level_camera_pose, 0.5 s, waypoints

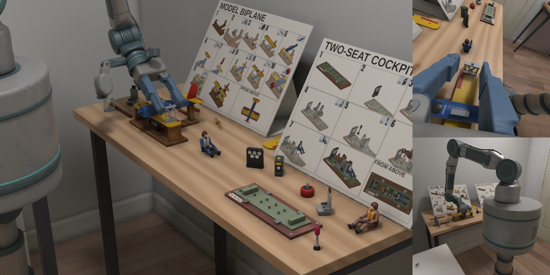R -140 629 1684, 42 58 -70, -85 -1 -53, 43. Base. Camera 726, -2 39 92, 100 4 0
R465657671542558430415499447043 B500500500

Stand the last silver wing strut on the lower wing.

R454645686538562432413500451043
